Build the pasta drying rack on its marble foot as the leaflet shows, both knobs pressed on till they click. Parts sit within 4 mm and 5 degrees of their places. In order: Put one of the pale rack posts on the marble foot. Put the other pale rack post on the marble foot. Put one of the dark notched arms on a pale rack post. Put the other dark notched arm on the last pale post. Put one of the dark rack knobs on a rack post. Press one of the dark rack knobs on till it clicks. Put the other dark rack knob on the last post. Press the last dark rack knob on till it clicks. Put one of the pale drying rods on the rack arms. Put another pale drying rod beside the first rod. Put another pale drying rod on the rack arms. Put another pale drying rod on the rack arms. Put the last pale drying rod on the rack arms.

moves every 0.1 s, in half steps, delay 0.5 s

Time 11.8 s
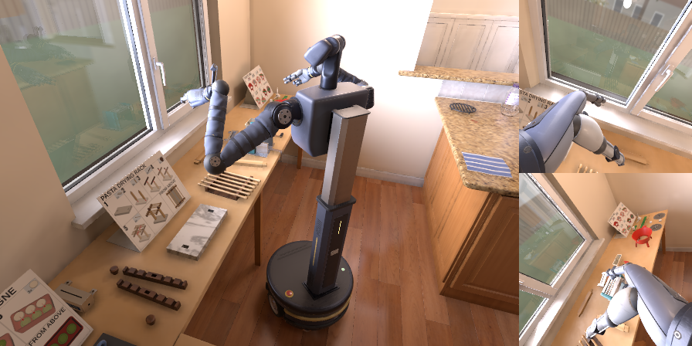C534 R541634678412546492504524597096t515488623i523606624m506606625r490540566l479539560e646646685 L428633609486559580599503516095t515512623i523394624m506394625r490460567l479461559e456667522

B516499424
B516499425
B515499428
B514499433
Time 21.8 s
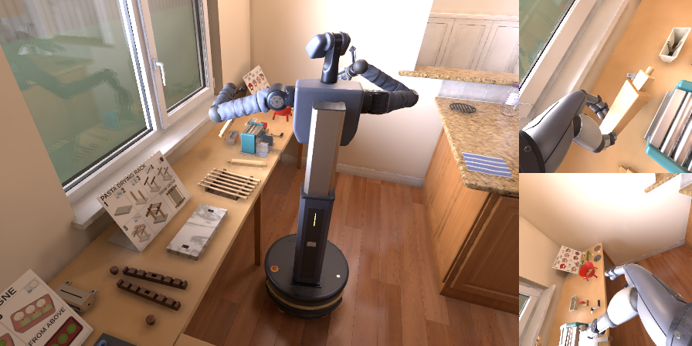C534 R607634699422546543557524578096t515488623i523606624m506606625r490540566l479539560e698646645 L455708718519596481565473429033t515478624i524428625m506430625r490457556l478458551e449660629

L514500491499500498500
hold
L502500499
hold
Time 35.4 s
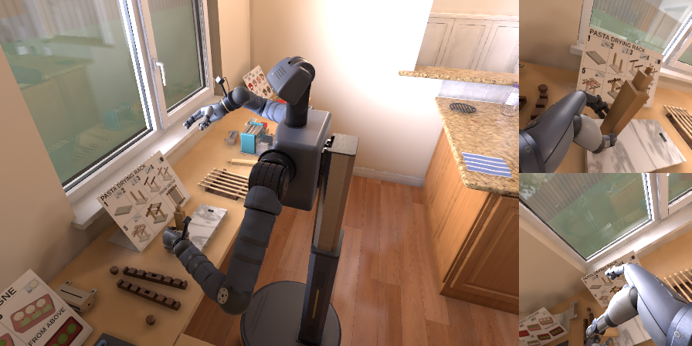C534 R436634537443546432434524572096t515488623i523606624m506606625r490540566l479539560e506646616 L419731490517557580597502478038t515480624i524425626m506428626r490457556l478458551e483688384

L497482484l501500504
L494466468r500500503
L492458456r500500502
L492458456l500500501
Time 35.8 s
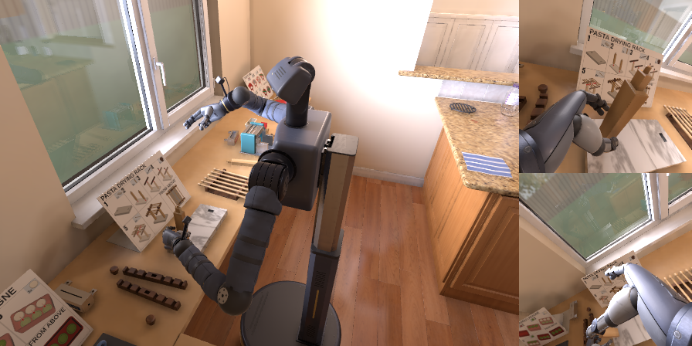C534 R436634537443546432434524572096t515488623i523606624m506606625r490540566l479539560e506646616 L419731490517557580597502478052t514487624i524419626m506420626r490459560l478460555e482688384

L493464465r500501501
L495474478
L499488490
hold
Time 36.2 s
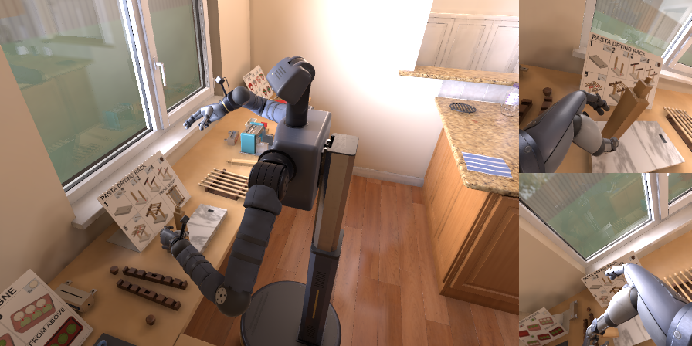C534 R436634537443546432434524572096t515488623i523606624m506606625r490540566l479539560e506646616 L418727485517557580597502478053t514488624i524419626m506419626r490459565l479461559e482684381

hold
L500500500
hold
hold
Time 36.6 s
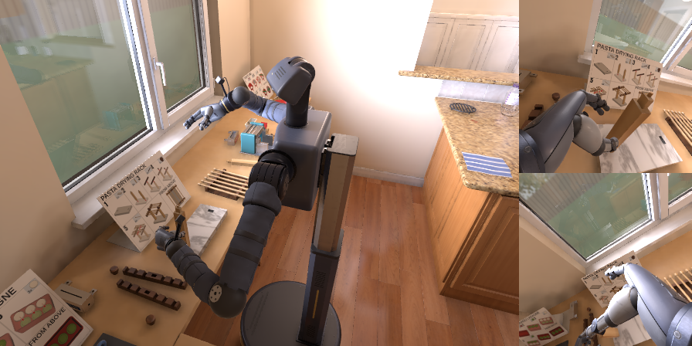C534 R436634537443546432434524572096t515488623i523606624m506606625r490540566l479539560e506646616 L416720478517557580597502478053t514488624i524419626m506419626r490460566l479461560e479674374

R501500497
R502502493495496497500
R505506484490492495500
R506508475485488494500
R510508467479486492500e507512502
R514508460472482490500e508514499
R519506454466480486500e508520499
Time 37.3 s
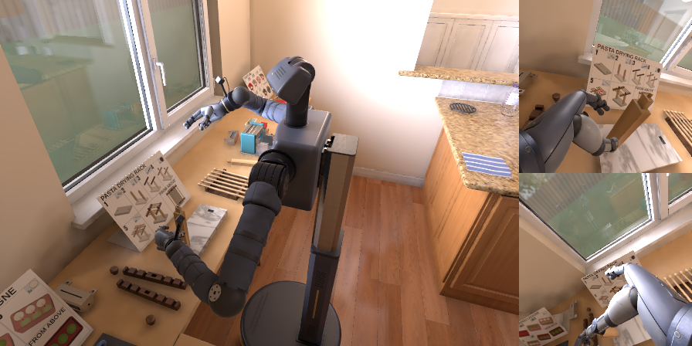C534 R436634537443546432435524572096t515488623i523606624m506606625r490540566l479539560e506646616 L416720478517557580597502478053t514488624i524419626m506419626r490460566l479461560e479673373

R523500448459476484500e510526499
R527494447453476484500e511528496
R529484448445476480500e514532498
R532472451438476478500e516532497
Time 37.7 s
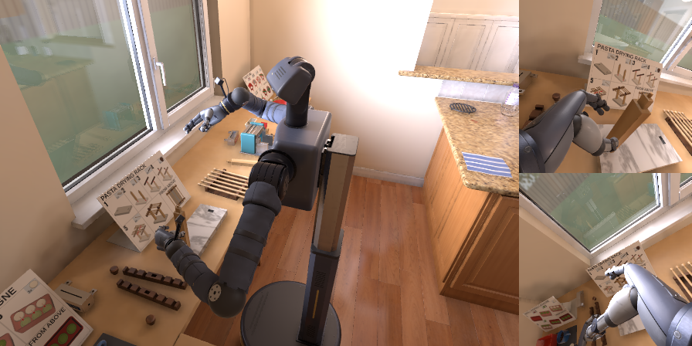C534 R438635532451541423430534563096t515488623i523606624m506606625r490540566l479539560e507649616 L416720478517557580597502478053t514488624i524419626m506419626r490460566l479461560e479673373

R531458460431476476500e520534496
R526444477424480472500e522538495
R515430499415486467500e526538496
R500420525407490461500e530540494
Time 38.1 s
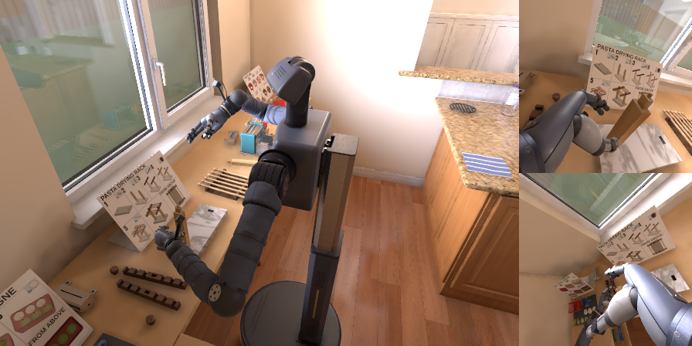C534 R443635520468520407427557538096t515488623i523606624m506606625r490540566l479539560e509654615 L416720478517557580597502478053t514488624i524419626m506419626r490460566l479461560e479673373

R484414554400494459500e532540494
R469418584395498457500e535542493
R455432614392502453500e537542492
R443452641390506452500e539538489
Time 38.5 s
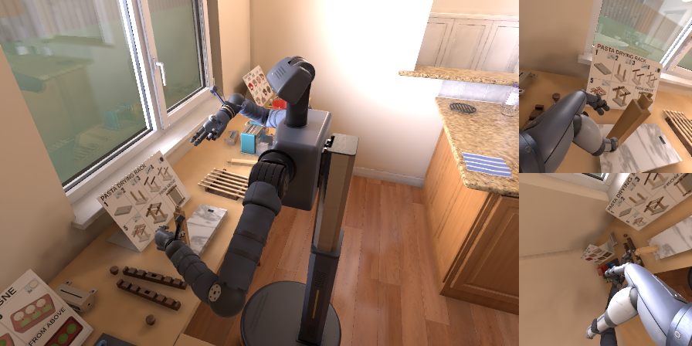C534 R450624512483475405437577491096t515488623i523606624m506606625r490540566l479539560e512661614 L416720478517557580597502478053t514488624i524419626m506419626r490460566l479461560e479673373

R433482663387510451500
R429518681386516449500
R432558691386520447500
R443594691386524447500e547530489
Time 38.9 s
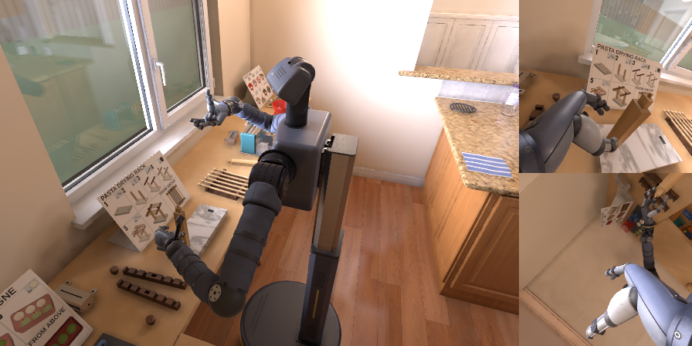C534 R447605523471424442462565434096t515488623i523606624m506606625r490540566l479539560e519669613 L416720478517557580597502478053t514488624i524419626m506419626r490460566l479461560e479673373

R458632686388528446500e546532485
R480662681388530446500e548528486
R507674683383534452500e551520489
R539670683376540463500e554512493
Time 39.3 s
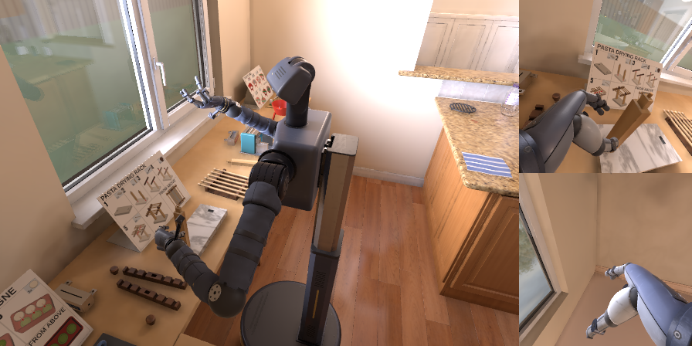C534 R432600560439422513470507405096t515488623i523606624m506606625r490540566l479539560e527677611 L416720478517557580597502478053t514488624i524419626m506419626r490460566l479461560e479673373

R568662674377546473500e554504497
R588652648382552482500e552500498
R602638618391554487500e549498496
R609620588398556491500e547496497
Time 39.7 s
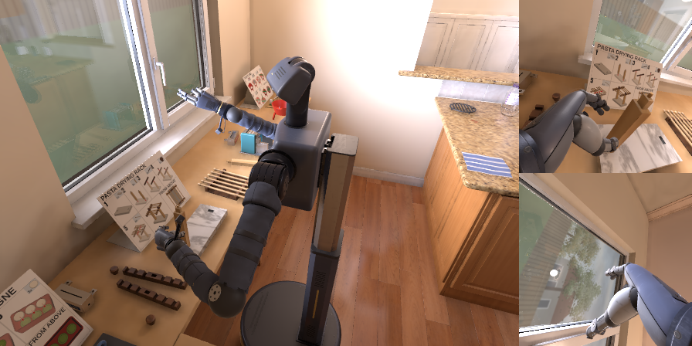C534 R423629602428486568445452432096t515488623i523606624m506606625r490540566l479539560e538683609 L416720478517557580597502478053t514488624i524419626m506419626r490460566l479461560e479673373

R610604565407556493500e542494499
R606586547418554493500e538492500
R599568531427550495500e535490499
R588554519436546496500e532488500
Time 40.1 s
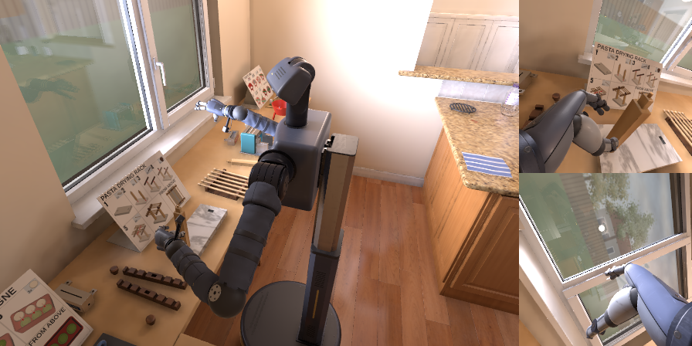C534 R436667638455563563422438507096t515488623i523606624m506606625r490540566l479539560e550684608 L416720478517557580597502478053t514488624i524419626m506419626r490460566l479461560e479673373

R579540510444542495500e528488501
R568528503452536495500e524488503
R557520500459532497500e520488502
R548514499467526496500e517490501
